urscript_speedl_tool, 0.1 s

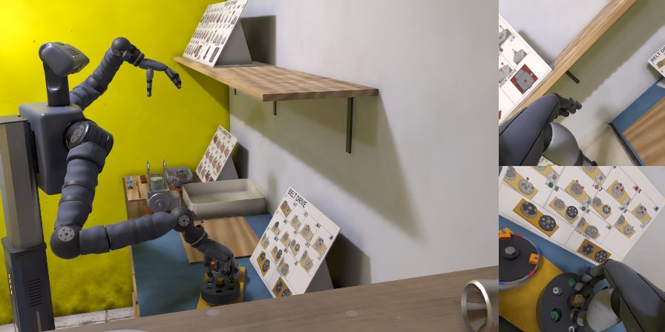R -97 730 1452, 0 100 0, 100 0 4, 28, tips 13 25 124, 24 68 125, 6 68 126, -10 40 61, -22 40 55. L -332 236 2052, 23 97 10, -96 24 -12, 96, tips 15 12 123, 21 -106 124, 4 -106 125, -13 -107 122, -28 -104 102. Camera 1609, 0 26 97, 100 1 0

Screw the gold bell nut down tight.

speedl(in_tool([0.000, 0.000, 0.000, 0.00, 0.00, -0.42]), a=5) # right
rq_move(185) # right
set_thumb([0.000, 0.000, 0.000]) # right
set_index([0.000, 0.000, 0.000]) # right
set_middle([0.000, 0.000, 0.000]) # right
set_ring([0.000, 0.000, 0.000]) # right
set_little([-0.002, -0.001, 0.011]) # right
speedl(in_tool([0.000, 0.000, 0.000, 0.00, 0.00, 0.00]), a=5) # left
rq_move(0) # left
set_thumb([0.000, 0.000, 0.000]) # left
set_index([0.000, 0.000, 0.000]) # left
set_middle([0.000, 0.000, 0.000]) # left
set_ring([0.000, 0.000, 0.000]) # left
set_little([0.000, 0.000, 0.000]) # left
